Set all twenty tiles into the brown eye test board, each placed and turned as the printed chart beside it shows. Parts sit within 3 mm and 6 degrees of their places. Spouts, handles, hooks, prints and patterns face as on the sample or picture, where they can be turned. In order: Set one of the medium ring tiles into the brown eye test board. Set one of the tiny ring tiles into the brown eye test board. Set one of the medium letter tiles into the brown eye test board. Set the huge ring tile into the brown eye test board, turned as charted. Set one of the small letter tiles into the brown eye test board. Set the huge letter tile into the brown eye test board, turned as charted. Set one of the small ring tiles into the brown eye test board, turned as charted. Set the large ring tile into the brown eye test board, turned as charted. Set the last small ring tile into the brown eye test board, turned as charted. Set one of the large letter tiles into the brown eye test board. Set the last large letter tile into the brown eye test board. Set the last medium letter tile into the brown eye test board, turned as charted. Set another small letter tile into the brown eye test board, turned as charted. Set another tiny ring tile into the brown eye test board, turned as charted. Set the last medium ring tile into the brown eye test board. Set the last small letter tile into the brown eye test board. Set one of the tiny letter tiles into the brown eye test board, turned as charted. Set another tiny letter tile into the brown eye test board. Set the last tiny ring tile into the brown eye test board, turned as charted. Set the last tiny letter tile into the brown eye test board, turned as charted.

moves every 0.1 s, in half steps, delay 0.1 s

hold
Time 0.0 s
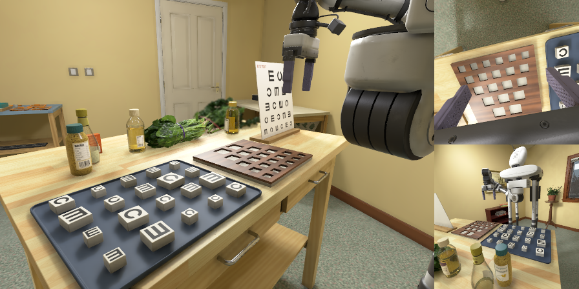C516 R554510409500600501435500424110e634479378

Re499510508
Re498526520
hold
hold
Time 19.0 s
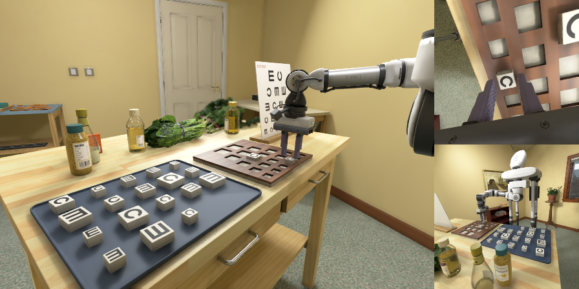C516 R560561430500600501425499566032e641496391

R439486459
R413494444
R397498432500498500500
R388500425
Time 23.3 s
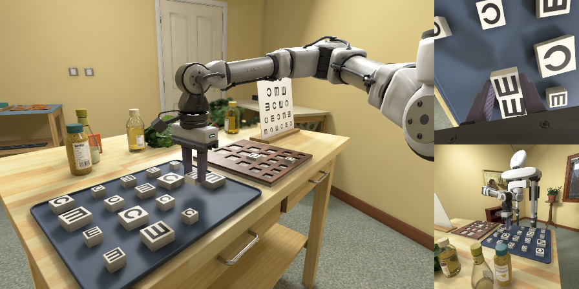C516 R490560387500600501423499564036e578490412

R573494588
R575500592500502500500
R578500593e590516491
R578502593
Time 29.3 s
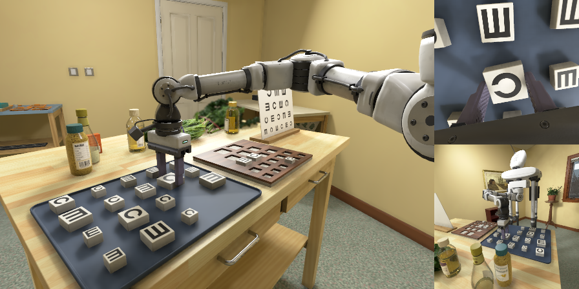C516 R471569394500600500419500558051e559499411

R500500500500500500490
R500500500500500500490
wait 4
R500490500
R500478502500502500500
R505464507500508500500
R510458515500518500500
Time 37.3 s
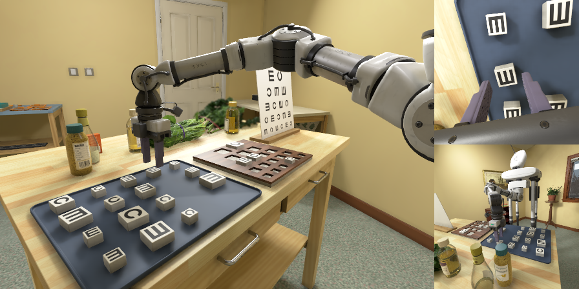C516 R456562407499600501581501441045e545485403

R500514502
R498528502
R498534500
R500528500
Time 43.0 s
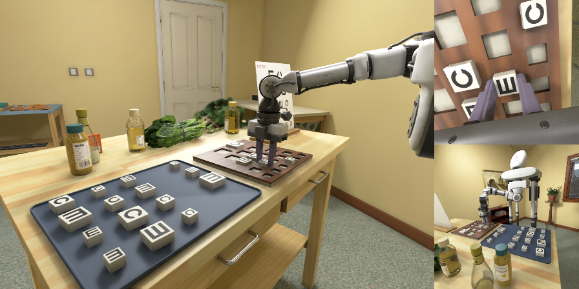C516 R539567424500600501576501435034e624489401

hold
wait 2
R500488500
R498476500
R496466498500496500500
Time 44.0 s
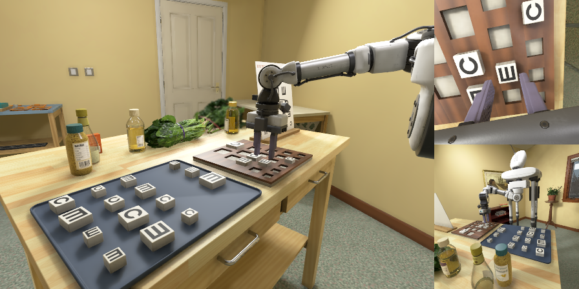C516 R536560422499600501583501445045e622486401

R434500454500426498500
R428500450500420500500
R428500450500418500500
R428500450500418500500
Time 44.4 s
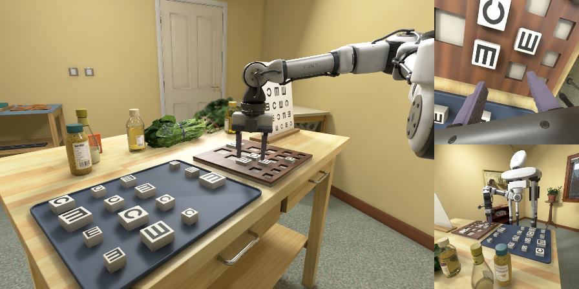C516 R523559413500600501600500492058e610488407

R428500450500418500500e433524528
R428502450500418502500e428524525
R430502452500422500500
R438504457500430500500
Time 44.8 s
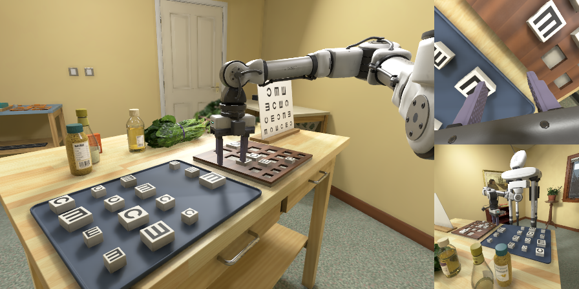C516 R508559403500600501588500548058e596492412

R450506466500444500500
R467506478498462502500
R482504488498480500500
R493502495500492500500
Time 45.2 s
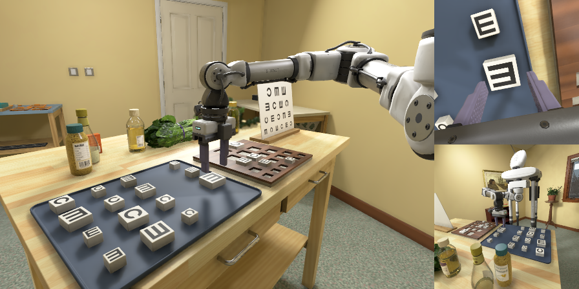C516 R499560396500600501566500575058e587494413

hold
hold
hold
R500504502500506500508
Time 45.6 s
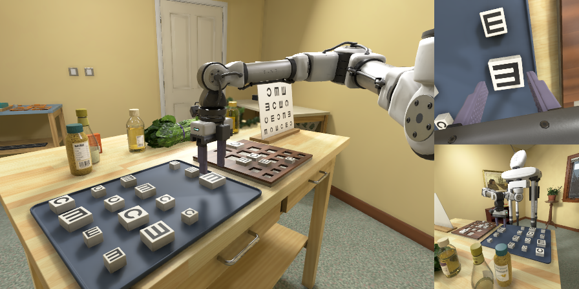C516 R499561396500600501565499576058e587494413

R500510502500510500500
R500516500500512500500
R500522500
R500526500500504500500
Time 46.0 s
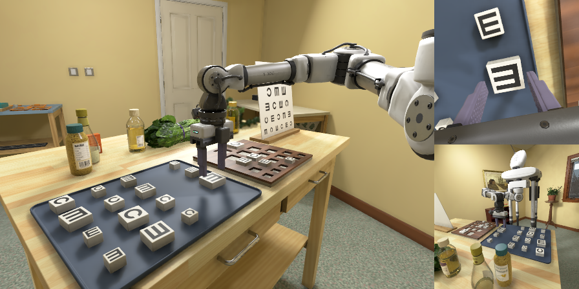C516 R499563396500600501570499572066e586495414

R500528500
R500524500
R500516500
R500508500
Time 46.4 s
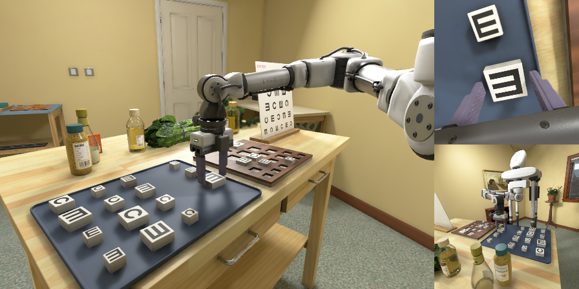C516 R499568396500600501570499571066e586497414

hold
hold
R500500500500500500460
R500500500500500500460
R500500500500500500460
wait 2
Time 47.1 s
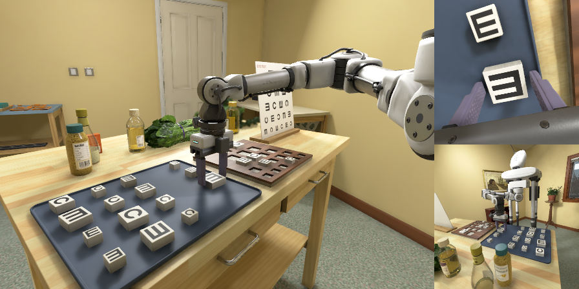C516 R499569396500600501570499571063e586497414

R500500500500500500460
R500500500500500500490
R500500500500500500490
R500500500500500500490
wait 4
R500490500
R500478500
R500466504500492500500
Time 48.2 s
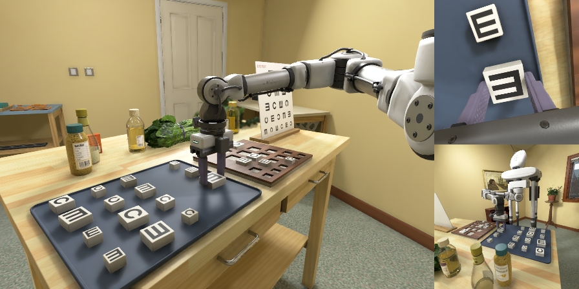C516 R499567396500600501570499571051e586496414

R501460512500482500500
R503462526500462500500
R505470538500444500500
R506484548500428500500
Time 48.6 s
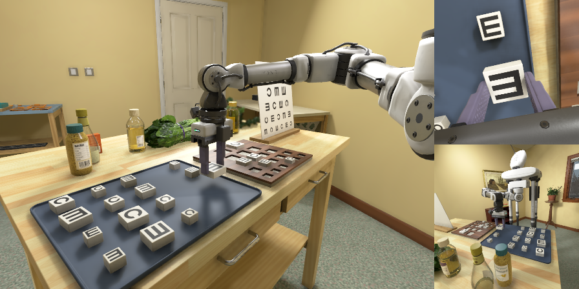C516 R499561398500600501560499580051e587494413

R508494553500420500500
R509500555500416500500
R509500557500414500500
R507500556500414500500
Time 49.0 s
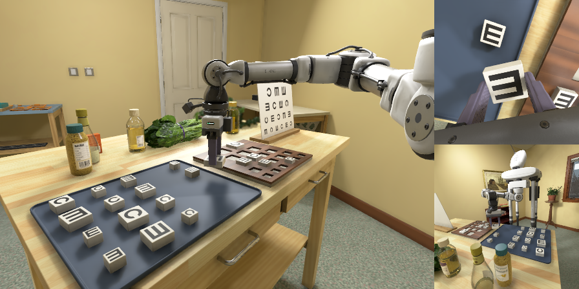C516 R501559410500600501505499600051e591498414

R507500558500414500500
R509500555500414500500
R509500555500412500500
R509500555502412500500
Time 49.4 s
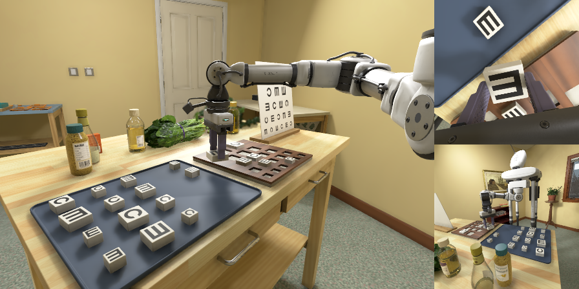C516 R502559420500600500454500589051e592500414

R507500556502414500500
R507500556500414500500
R507500556500414500500
R509500557500412500500
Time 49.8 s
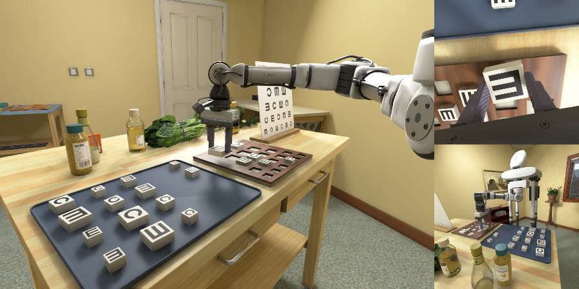C516 R504559433500600500409500541051e592503414

R509500557502412500500
R507500556502414500500
R507500556500414500500
R507502556500414500500
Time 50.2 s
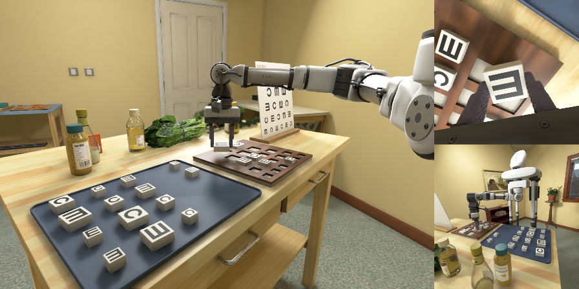C516 R506559444500600501401500483051e590505415

R508504553500416500500
R508508547502426500500
R505510540502440500500
R503510526500460500500
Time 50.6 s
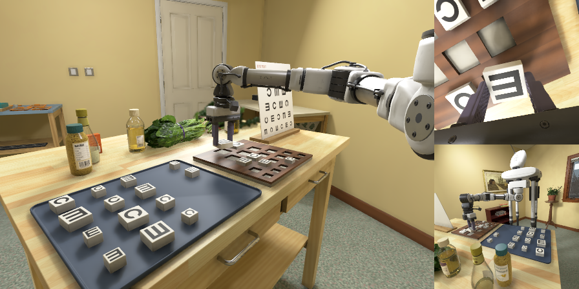C516 R507560454500600501424501434051e588506415

R502506514500478500500
hold
hold
R500500500500500500500
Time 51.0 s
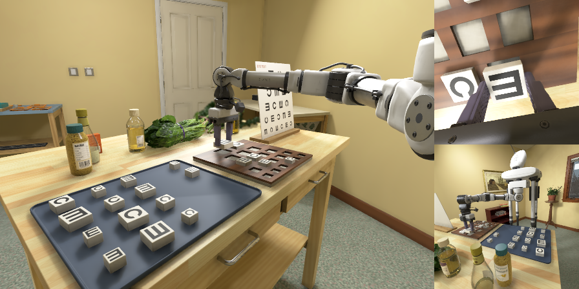C516 R507561457500600501435501424051e588507415

hold
hold
R500510500500498500500
R498520500
R498524500
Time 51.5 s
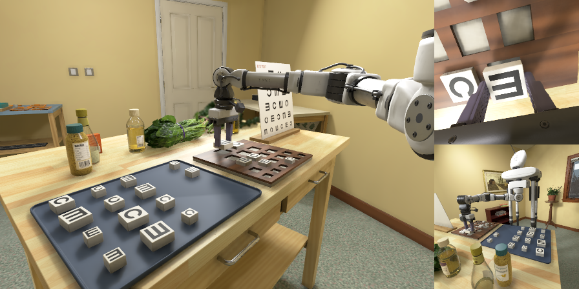C516 R507563457500600501435501424051e587508415

R500522500
R500518500
R500514500
hold
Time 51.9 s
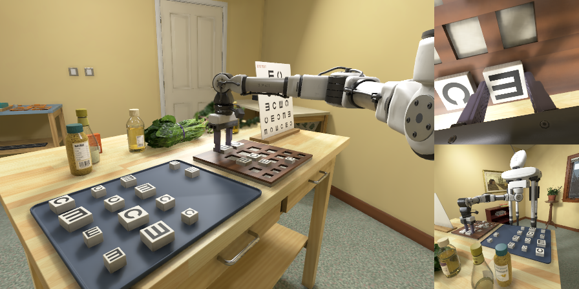C516 R507567457500600501435501424051e587510415

R500502500
hold
hold
R500502500500500500510
R500502500500500500508
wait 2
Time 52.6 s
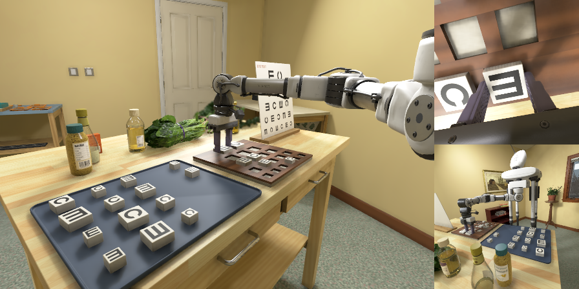C516 R507567457500600501435501424060e587510415

hold
hold
hold
hold
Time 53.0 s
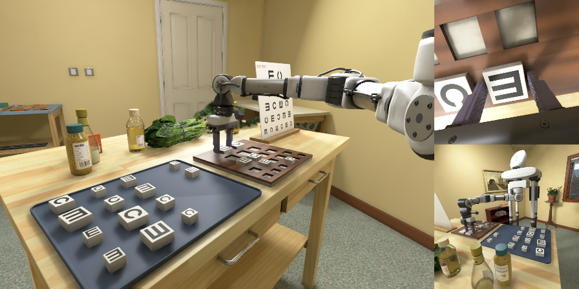C516 R507567457500600501435501424059e587510415

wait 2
R500488500
R500476498
R497464494
R494462485500500500486
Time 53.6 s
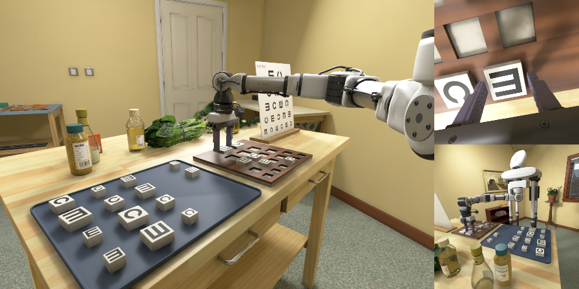C516 R507564456500600501435501424059e587509415

R485472461
R478484436
R467494409e500502500
R461498392
